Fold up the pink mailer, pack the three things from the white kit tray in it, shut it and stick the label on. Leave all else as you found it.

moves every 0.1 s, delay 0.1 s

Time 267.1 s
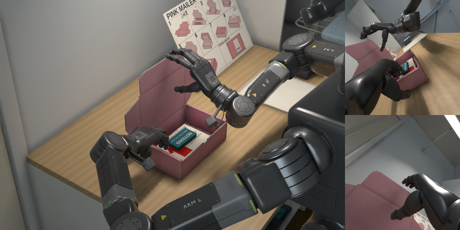C536 R507698572422525558480403515091t515494624i521600626m504600625r487600622l472599605e602695598 L495739529524591534448542426051t515486625i521420625m504420625r488419622l473417609e490704423

L501512501
L501507500
hold
L501504500
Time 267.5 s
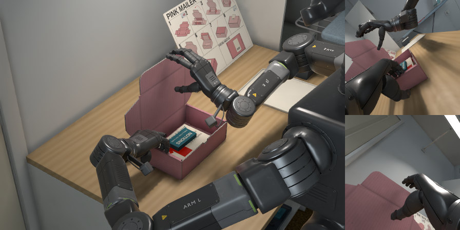C536 R507697572422525558480403515091t515494624i521600625m504600625r487600622l472599605e602695598 L495743530525590535446543428052t515486625i521419625m504418625r488419622l473417609e491706425

hold
Lm500502501
R497499503t500502500r500497500l500499501e498495501
R491500508t500508502i500497501m500498500 Li500501501
R486500513500500499500t500502500i500498500r500499500 Lm500503501
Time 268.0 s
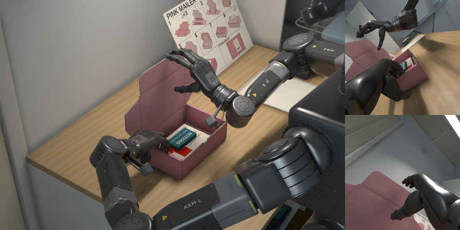C536 R506698572422525558480403515091t515494624i521600625m504600625r487600622l472599605e602694598 L495743530525590535446544428053t515486625i521419625m504418625r488419622l473417609e491707425

R484501514499500499500t500505501m500499500r500499500
R487500511t500512501i500495501m500498500r500497500l500498501
R494502506t500501500i500497500m500495500r500496500
R500502502t500499499i500497500r500496500 Li500501500
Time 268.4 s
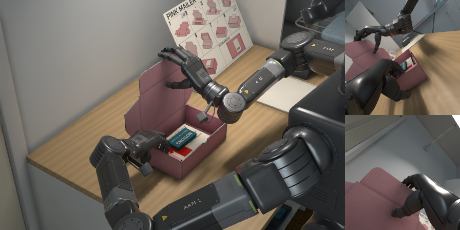C536 R500698577423526558479403516081t515501626i521597626m504598625r488597622l472598606e600693597 L495743530525590535446544428052t515486625i521419626m504419625r488419622l473417609e491707425

R502502500t500497499m500495500r500496500l500497501 Lm499503501
R502502500i500498499m500495500r500496500l500496502 Li500502499m499504501
R502503500t500502500i500502500r500501500l500497501
R500504501502500503500i500502500m500496500r500501500l500497501e497501498
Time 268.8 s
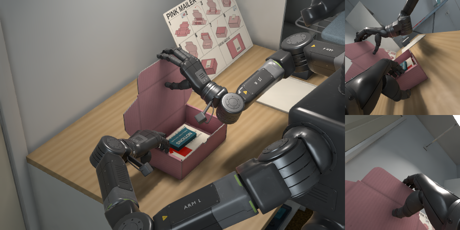C536 R500699577422526558479403516077t515501625i521594626m504592625r488593622l472594607e600694597 L495742530525590535446544428052t515486625i521420626m504419625r488419622l473417609e491706425

R499504502506500508500t500502499m500500499
R497505504510501512500t500502500l500497501
R495507506511501514500t500503500 Li501500500m500504500
R495506505509500512500t500507500i500497500m500498500l500500501
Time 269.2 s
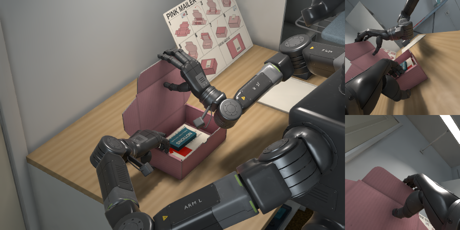C536 R499700578421515559488401509077t516503624i521597625m504592625r487595622l472591608e599696596 L496742530525590536446544428051t515486625i521421625m504419626r488419622l473417609e491706425

Rt500520499i500489501m500493500r500497500 Li500499500
R498501502t501532496i499483501m500490499r500496500
Rt502533495i499482501m500489499r500495500
Rt502522495i500481500m500486499r500496500l500501500
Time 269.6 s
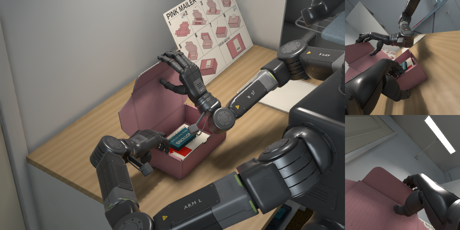C536 R498700579420502560498400502056t515519624i521593626m504589625r488594622l473589609e597699594 L496742530525590536446544428052t515486625i521420625m504419625r488419622l473417609e491706425

Rt500504499i500484499l500495500 Lm501504501
Rt499493502i500489499m500491500r500498500l500491500
Rt499488503i500493500m500495500r500498500l500495500 Li500499501m501505500
Rt499487503i500497500m500497500l500499500
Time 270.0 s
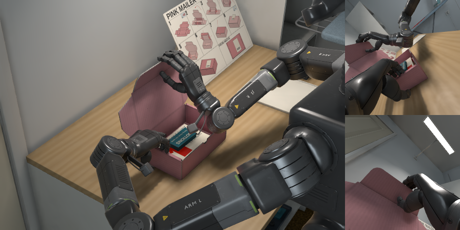C536 R498699579420501560499400501034t517535621i521585625m504581625r488590622l473586609e597698594 L495742530525590536446544428052t515486625i521420625m504419626r488419622l473417609e491706425

R501507500t499491502m500498500
R504510498498499497500t499490501i500498500m501500500r500501500
R507514495496499495500t499484501i500500501m500504500l500503500
R510515493494499492500t500483500i500501500m500505499l500505500e506501503 Li500500499
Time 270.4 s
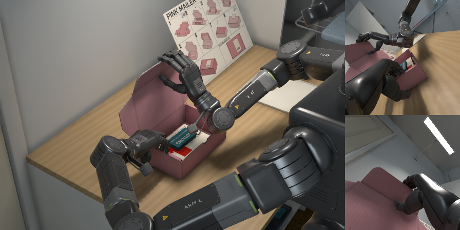C536 R498700578420502560498400501050t515522624i521589625m504584626r487590621l473588609e597699594 L495742530525590536446544428052t515486625i521419626m504419625r488419622l473417609e491706425

R512515492493499491500t500492500i500492500m500498499r500493500l500499501
R512514492492500490500t500492500i500494501m500501500r500496500l500498501 Li500500499
R512514492492500489500i500494501r500495501l500501500
R511512492492500489500i500496501l499503499
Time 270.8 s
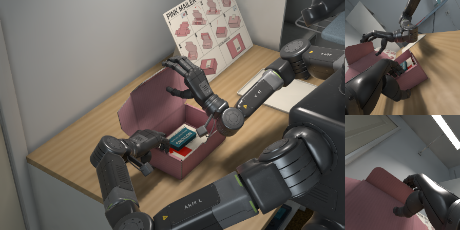C536 R503705575420515558488401509069t515507624i521592625m504589625r487592621l473590609e600699595 L495742530525590536446544428052t515486625i521420625m504419625r488419622l473417609e491707425

R511511492491500488500i500494501l499503499 Li500500501
R510510493489500487500e505496504
R508509495488500485500t500503500i500499500m501500500r500499500l499500500
R507508496488500484500t500505500i500498500m500499500l500499500
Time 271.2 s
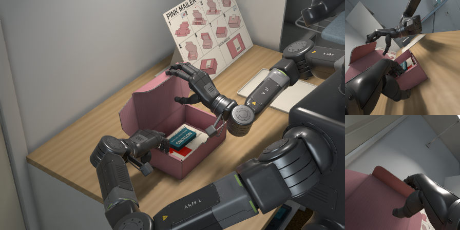C536 R507709572424534556473406521073t515503625i521591626m504592626r487591622l472594608e603699597 L495742530525590536446544428052t515486625i521420626m504419625r488419622l473417609e491707425

R505510497488500484500t501514500i500493500m500496499r500499500 Lm500505500
R502510499488500484500t501523498i499485500m500492499r500497500l501496501
R498511502488500484500t502530496i499481500m500489500r500496500l500495502e500490504
R494514506488499483500t499489500i500497500m500497501r500495500l500496501
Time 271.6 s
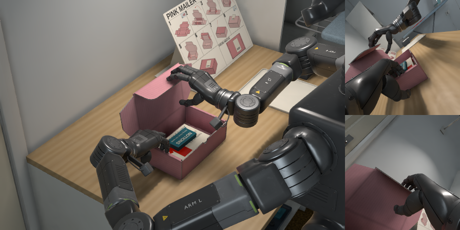C536 R509713570434557549455418534059t515516624i521589625m504590625r487591622l472592608e604697598 L495742530525590536446544428052t515486625i521420626m504419625r488419622l473417609e491707425

R492515507489499485500t499482501i501500500m500497501r500497500
R495512505493500490500 Li500500499
R501501501t500494500m500494500r500499500
R511485493498500498500t500495500i500503500m500498500r500502500l501500500
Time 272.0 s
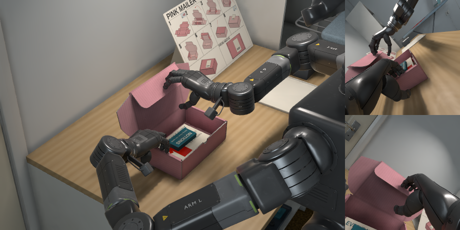C536 R507717572445573540441432543062t515510624i521585626m504589625r487586622l472588609e603694599 L495742530525590536446544428052t515486625i521420625m504420625r488419622l473417609e491706425

R519470488497499497500t500495500i499504500r500503500l500503500e503484506
R524463489496496494500t500495500i499505500m500504500r500505500l500505499e509475510
R525464494495493491500i500503500r500503500l500503499e517471513 Li500500501
R525469498493489489500t500493500i500507500m500509500r500507500l500506498e528471515
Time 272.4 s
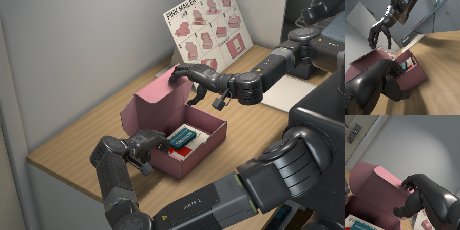C536 R513709568448577537437436544068t515505624i521589626m504587625r487589622l473591609e605688601 L495742530525590536446544428052t515486625i521420625m504420625r488419622l473417609e491706425

R523474503493486488500
R515482508495485487500
R508488513497485487500
R504491515497485487500
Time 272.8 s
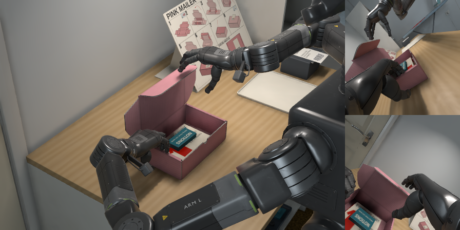C536 R522699568456587522421451536082t515498624i521595626m504595625r487596622l473596606e617678606 L496742530525590536446544428052t515486625i521420626m504420625r488419622l473417609e491706425

R504491515497485487500
R504491515497485486500
R504492515497485487500
R503492515497485487500 Li500500499m499504500
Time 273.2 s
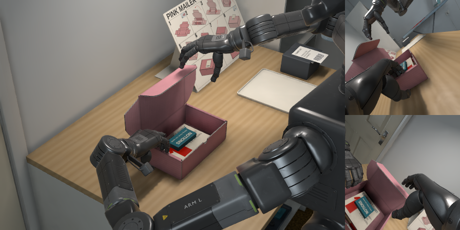C536 R524696574470595511407468520083t515498624i521596626m504596625r487596622l473597606e625670608 L496742530525590536446544428052t515486625i521420626m504420625r488419622l473417609e491706425

R503492515497485487500
R503492515498485487500
R503492514498485487500t500497500i500503500m500503500r500503500l500503499
R503494513498485488500
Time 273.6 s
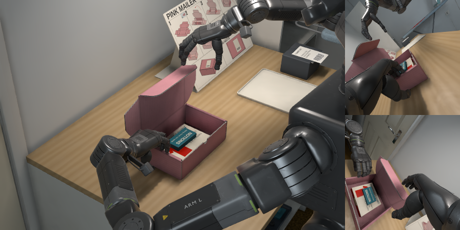C536 R525693580486599503401486501083t515498624i521596626m504596625r487596622l473597606e627666608 L496742530525590535446544428052t515486625i521420625m504420625r488419622l473417609e491706425

R502495513498484491500r500503500e493496499 Li500500501m500504501
R500499512499483499500i500501500e499503500
R498503511499483506500
R497506511499483510500
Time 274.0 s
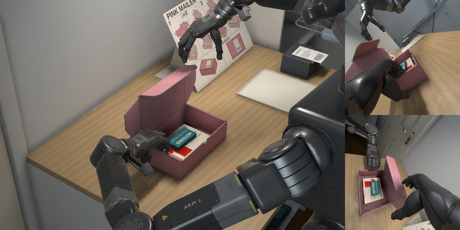C536 R526691585497600499402497479089t515495624i521599626m504598625r487599622l473598605e624665608 L496742530525590535446544428052t515486625i521419625m504419625r488419622l473417609e491707425

R496507511499483511500 Lm500504500
R496506511499483511500
R496506511499483511500 L500502499t500501500i500499500m500503501r500499500l500499500
R496506511500483510500 L499493498
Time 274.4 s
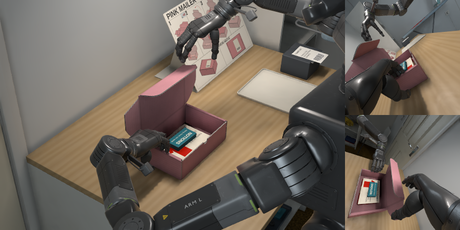C536 R524694589483598495411483457089t515495624i521599626m504598625r487600622l473598605e626672608 L496742530525590535446544428052t515486625i521420626m504420625r488419622l473417609e491706425

R496506511500483510500 L495481495t500504500i500496500m500499501r500497500l500497500
R496505510500482510500 L485467490501501501500t500509500i500491500m500491500r500492500l501495500e493483494
R496505510499482511500 L476458489504503503500t500514500i500487500m500484499r500487500l501492498e492481496
R496506510499483511500 L474454501508507505500t500514500i500487500m500484499r500486500l500491497e492485511
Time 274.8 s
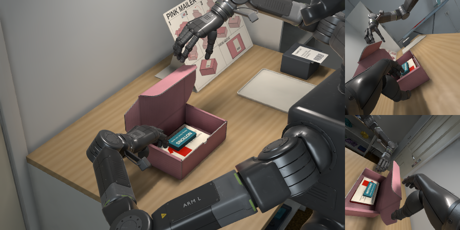C536 R521696593472595489427471438089t515495624i521599626m504598625r487600622l473598605e624679608 L493736529525590535446543428059t515490625i521415626m504418626r488415622l472413609e490703424

R496506511499483511500 L475452515510509506500l499492497
R496506512500483510500 L476451523511510506500l499493497
R496507512500483510500 L475452523511510507500l499495498
R496506512499483510500 L475452523512510507500
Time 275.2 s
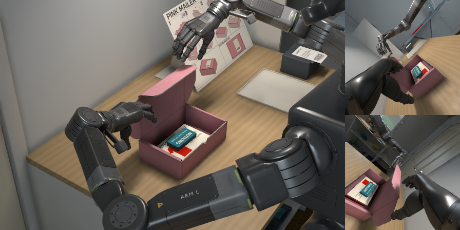C536 R519699597462590479449460424089t515495624i521599626m504598625r487600622l473598605e617684606 L482718532523587543435547440087t515504625i521402626m504403625r487401622l472404606e486698431

R496506511499482510500 L480457524511509507500t500501500i500499500m500498500r500499500l500498499
R495506511500482511500 L493475531508507505500e497486541
R496504509500485510500 L504491533506505504500m500499500e500492535
R498502505500491506500 L506500522
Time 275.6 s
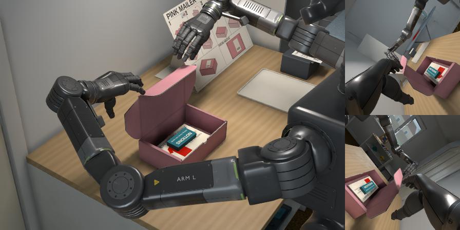C536 R516701602456583467475453415089t515495624i521599626m504598625r487600622l473598605e605685602 L474702543521582553424548456089t515505625i521401626m504401625r487401622l472402606e484692448

hold
hold
hold
hold
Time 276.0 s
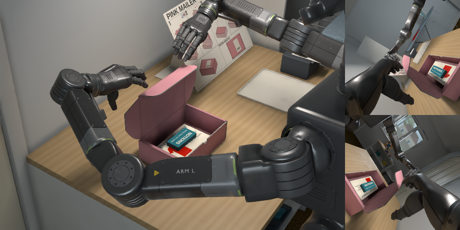C536 R515702603454581463484452414089t515495624i521599626m504598625r487600622l473598605e599683599 L475702549521581554422548459089t515506625i521401626m504401625r487401622l473402606e484691453

hold
hold
L502499499
hold
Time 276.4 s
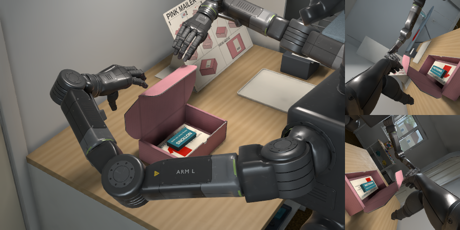C536 R515702603454581464484452414089t515495624i521599626m504598625r487600622l473598605e599683599 L475702549521581554423548458089t515506625i521401626m504401625r487401622l473402606e484691453

hold
hold
R506504496502499501500 L505503496501502502500
R509508492503498501500 L509508494501503504500
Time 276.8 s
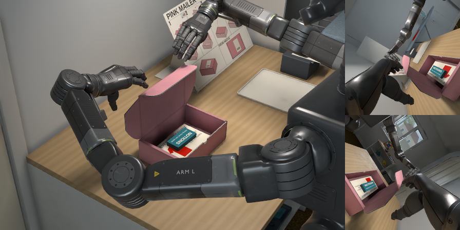C536 R515702603454581464484452414089t515495624i521599626m504598625r487600622l473598605e599683599 L475702549521581554422548458089t515506625i521401626m504401625r487401622l473402606e484691452

R508514494503498501500e511508503 L508513494
R504516497e503505500 L504515498
R501515500 L500516499
R500513500t500503500i500497500m500497500r500498500l499497501 L500513500500501500500t500498500i500503500m500502500r500502500l500503501
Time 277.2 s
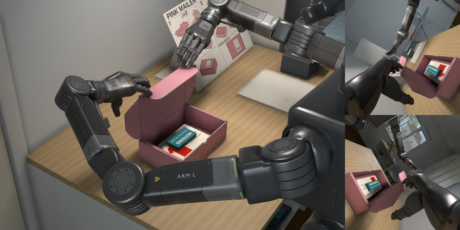C536 R518707601454582465487455412090t515495624i521601625m504598625r487600622l473598605e604686601 L478707547519581555420545461090t515506625i521400625m504401625r487401622l473402606e485694450

R500508499498499501500t500505500i500494500m500495500r500496500l500495502 L501508501501501499500t500496500i500505500m500505500r500504500l500504502
R499503497497498502500i500499500m501500500r500496500 L502503502502502498500i500501500m501500500
R499502497497498502500t500504500m501500500r500496500 L502502502503503498500t500497499m501500500r500504500
R499501496497497502500t500506501i500495501m501498500r500496500l499502499 L503501502503503498500t500496499r500504500l500501500
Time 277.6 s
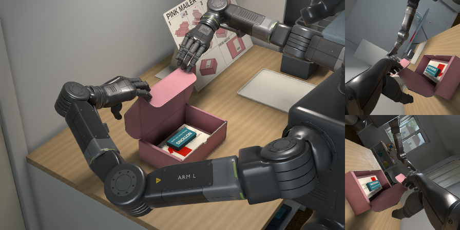C536 R517710601453579462489452413084t515499624i521599625m504598625r487596622l474591609e602688600 L478710548522580556420548464085t515502625i521401625m504402625r487404622l473407608e485696451

R499500496497498502500 L503500502503502498500t500496500r500504500
R500499496497500501500t500505501i500493501m500496501r500497500l499502499 L504499501501500497500t500496501i500504501m500502500r500501500l500499500
R503499496496506496500t500503500r500497500 L505499499498495494500t500494501i500506501m500503500
R505499495494511492500t500502500i500496500m500498500r500498500 L507498497494489492500t500494501i500507501m500504501r500501500l500499500
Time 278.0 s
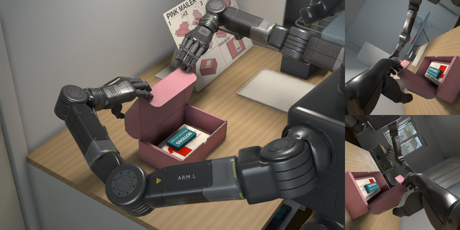C536 R517710599452577458489447416074t515506625i521595626m504595626r487591622l473589609e602690599 L479710548527577558423553465078t515496625i521403626m504403625r488408622l472406607e486698452

R506499494493513490500t500502500i500496500l499503499 L508498496492486491500m500503500l500501501
R506498493493514490500m500498500r500499500l499502499 L508498496492486491500t500497500i500504500m500503500r500502500l500502501
R505498493492514490500t501503500m500497500r500498500l499501500 L508498497493486490500t501497500
R505499492491515491500e528507506 L508498497494485489500r500502500
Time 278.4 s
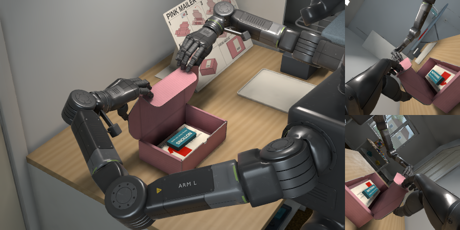C536 R519710597455579459466442426071t513507625i521591626m504594625r487590622l473588609e613694602 L482710547526580555439558446071t514493625i521408626m505405625r488409622l472408608e486700443

R504499492490515493500i500498500 L508499498496485489500t502496500i500502500m499503500l500502501
R504499491489515495500 L509499499498485488500t502496500e502503478
R503500491488515496500 L509499499500486488500
R502500491488515497500t503504500i500498500m499497500r500499500 L509500500501486488500t503495500i500502500m500503500r500502500
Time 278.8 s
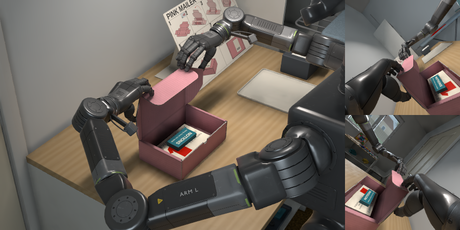C536 R521709594453577456448436443070t512506625i521590626m505593625r487589622l473590609e624698604 L485710547528577558461564434070t512493625i521409626m504407625r488411622l472410609e487701434

R500500491488515500500 L509500502503485489500l500501500
R500500490488515502500i500498500m500497500r500498500l500498500 L509500503505485489500t503494500i500502500m500503500
R499501490488515504500t503505500i500498500m500497500r500497500l500497500 L509500503507485490500i500502500r500502500l500502500
R499501490488514505500t502505500i500497500m500497500 L509501504508486490500t502494500i500503500m500503500
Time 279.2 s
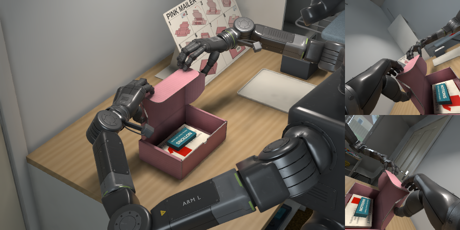C536 R520709592445570455440429463067t513507625i521588625m504590625r487587622l473588609e631702603 L487710547527571566482571432067t513492625i521411626m504409625r488412622l472411609e489704428

R498501491488513507500t502506500r500497500l500499500 L508501504510487490500t502494500r500503500l500502500
R498500492489512508500t502506500i500497500m500497500r500497500l500498500e513526487 L507500504510489490500t502493500i500503500m500503500l500502500
R499500495492508505500t502506500i500497500m500497500r500497500l500497500e507520489 L505500503507493494500i500503500r500503500l500502500
Rt501506500i500496500m500497500r500497500l500497500e502511494 Lt502494500i500503500m500503500r500503500l500502500
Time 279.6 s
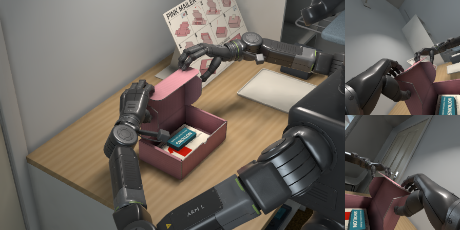C536 R519709589432558456442420485061t514510625i521586625m504587625r487583622l473585609e638710600 L490710549523559578503579439060t513489625i521414626m504412625r488415622l472414609e494711423

Rt501506499i500496500m500496500r500497500l500498500 L501499501502499500500t502494500i500503500m500503500l500502500
R500499498l500498500 Lt502493499r500502500l500502500
R500499498t502506500i500496500r500498500 Li500503500r500502500l500502500
Rt502506500i500495500m500496500r500498500l499497500 Lt502493499i500503500m500503500r500502500l500502500
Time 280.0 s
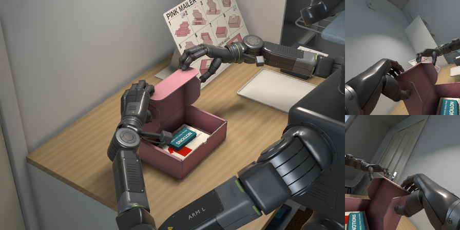C536 R519709589431557455442420487057t514513624i521584625m504585625r487580622l473582609e639712598 L490710549522557579504581441056t514486624i521415626m504414625r488418622l472417609e495713423

Rt502506500m500496500r500498500 L501499500t501494500i500504500m500504500r500502500l500502500
Rt502506500m500496500r500498500 Lr500502500
Rt501506500i500496500m500496500r500498500l500499500 L501499500t501494500i500504500m500504500r500502500l500502500
Rt501506500i500496500m500496500r500497500l500499500
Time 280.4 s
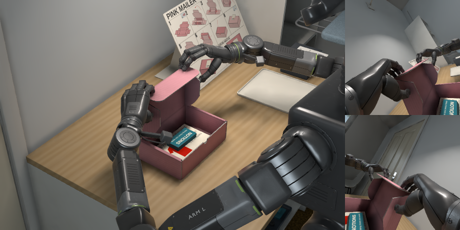C536 R519709589431557455442420487053t514515624i521582626m504584625r487579622l472580609e639712598 L490709550522557579504581441053t514484624i521417626m504415625r488421622l472419609e495713423

Lm500504500r500502500
Rr500499500l500499500 Lt501494500i500503500l500501500
Rt501505499r500499499 Lt501494499
Li500504499m500505499l500501500
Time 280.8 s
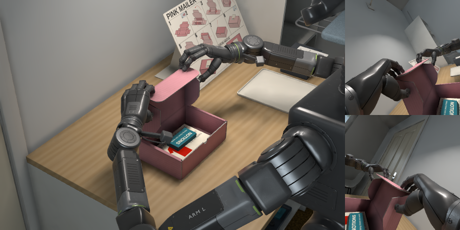C536 R519709589431557455442420487052t514516625i521581626m504584625r487578622l472579609e639712598 L490709550522557579504581441051t514483624i521418626m504416625r488423622l472420609e495713423

Lt500494499r500501500l500501500
Rt501503500
Lt500496500m500504500l500501500
R501501498500499501500 L502500499t500498500i500501500
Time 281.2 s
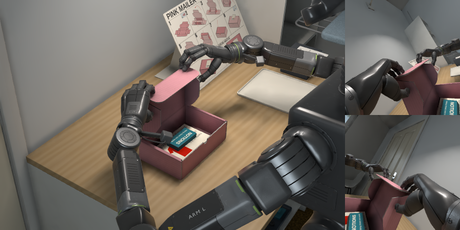C536 R519709589431557455442420487051t514516624i521580626m504583625r487578621l472578609e639712598 L490709550522557579504581441048t514482624i521420625m504417625r488423622l472421609e495713423

R508504494502497507500t501504500m500496500 L509504495505503503500
R515508490503494513500t501506499i500496499m500494499l500498500e503530481 L515508490511507506500m500503500
R519510487504492516500e501537474 L519511487514509508500t501498500e530540501
R520512487504491516500m500495500e497535473 L520512486514509509500e529535503
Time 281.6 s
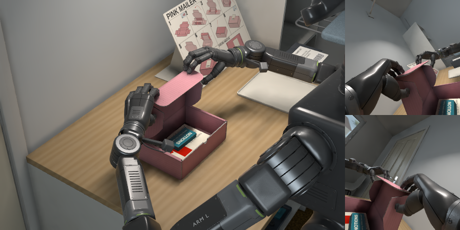C536 R523710586427550453453414482049t514517624i521579625m504583625r487577621l472577609e640717595 L494711547524550583496586449049t514482624i521420625m504417625r488423622l472422609e499719423

R519513488505491515500t501503500i500498500e496526477 L518513487513509510500e526528504
R518515489507490514500t501501500 L517515488513510510500t502497500m500504500e523523506
R517516489509490514500t501500500i500499500r500500501l500501500 L517516488512510511500t502496499i500502500m500505499
R516518490510490514500t501498500i500501500r500501501l500503500 L516518489511510513500t502495499m500504499
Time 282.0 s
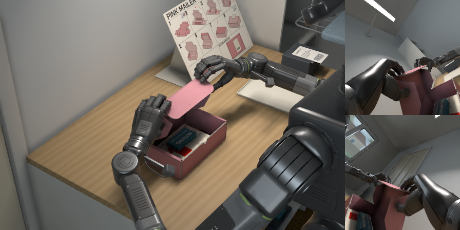C536 R530715581425539447474408470047t514519624i521577625m504583626r487577621l472577609e639728586 L500715542528538588478592467048t513482624i521421625m504416625r488423622l472422609e510731424

R515518490510491513500t501497500m500496499r500502500l500504500 L515519490509509514500t502497500m500504500l500499500
R514520491511492513500t501497500 L514520490509508515500t502501500i499500500r500498500l500498500
R513521491513493512500t502497501m500495499l500502500 L513521490508507516500t501504501r500497500l500497500
R512522492514494512500m500495499 L512523491508507516500m499505500
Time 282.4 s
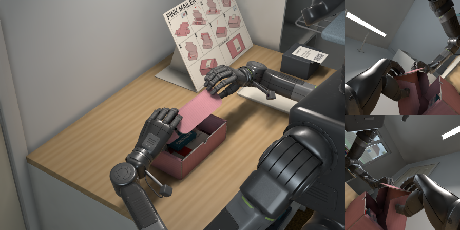C536 R536722577424532443496411455050t514516624i521578625m504582626r487579621l472581609e637732582 L506722537532532589458589483048t514482624i521422625m504417625r488423622l472420609e515736426

R511523493514494512500m500494499 L510523492507506517500t501503501m499506500
R509523495513495511500e498501500 L508523494507505516500t501502500i501500500e501502501
R506515497509497507500t502502500m500498500r500499500l500498500e500500501 L505515496504503511500t502501500m500506500
Rt501507499i500497500r500495500l500495500 Lm500506500
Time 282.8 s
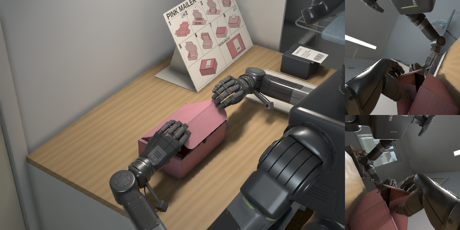C536 R540730575423530443513421440052t514513625i521578625m504580625r487579621l472581609e636733581 L510730534532531590439579495051t514487624i521422625m504419626r488421622l472419609e517737427

Rt501509499 Lt502499500m500503499r500502500l500501500
Ri500497500 L500500501500500500500t501493499i500503500r500505500l500505500
Rt501507500i500497500m500497500r500498500l500498500 Lt501491499
Rr500498500l500498500
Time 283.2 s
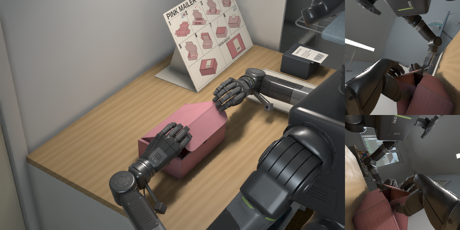C536 R541731575423531444514422439046t515517624i521575625m504581625r487574621l473576609e637733581 L510731534531531590437577495050t515486624i521423625m504418625r488424622l472422609e516737427

Rt500503500i500499500l500498500 L501500500t501493500i499503500r500502500l500502500
Rt500501500 Lt500496500i499502500
Lt500498500i500501500
Rt500499500i500501500 Lt501500500
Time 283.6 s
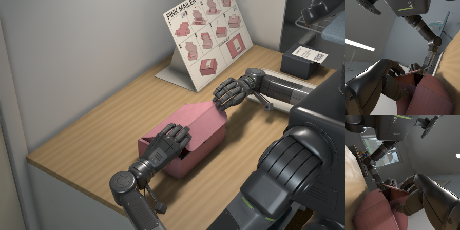C536 R541731575423531444514422439044t515518624i521575625m504580626r487573621l473574609e637733581 L510731534531531590437577495045t515482624i521424625m504418625r488426622l472425609e517737427

R500499500m500498500 Lt500501500i500499500m500503500
R501495503t500497500i500504500m500500499r500504501l500504501
R505488506t500497500r500506500l500506500 Lt500501500
R511474506500501499500t500491500i500510500m500506500r500513500l500513500
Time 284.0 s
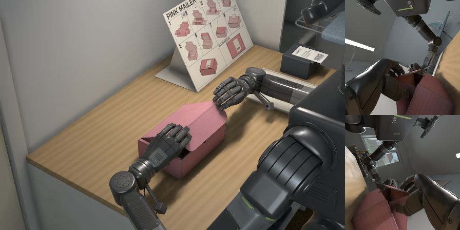C536 R541729576423531444514422439049t515515624i521578625m504580625r487576622l473578610e637733582 L510731534531531590437578495047t515483624i521423625m503418625r488426622l472425609e517737427

R515467503500503496500t500490500i500510500m500509500r500513500 Lm501502500
R512473500500507491500t500492500 Lt500501500
R506485497500510486500l500503499
R503491496500512484500e531486507
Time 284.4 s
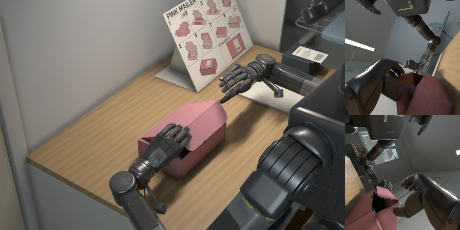C536 R545720577423540450500422438067t515506624i521588625m504588625r487588622l473589609e647729584 L510731534531531590437577495048t515484624i521423625m504418626r488426622l472425609e517737427

R502492496500513484500e530483508
R502492496500513484500e528481509
R502492495500513485500e524479510
R501492495500512484500
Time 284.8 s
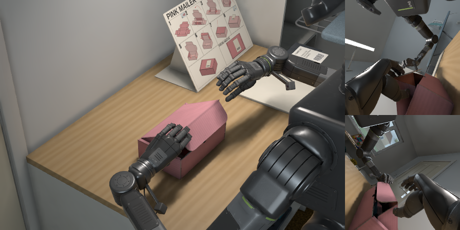C536 R546718576426555462475425439068t515505624i521588625m504589625r487589622l472590609e655724587 L510731534531531590437578495048t514484624i521423625m504418626r488426622l472425609e517737427

R501492496499512484500
R501491496499513484500
R501492496500513484500
R501492496500512484500
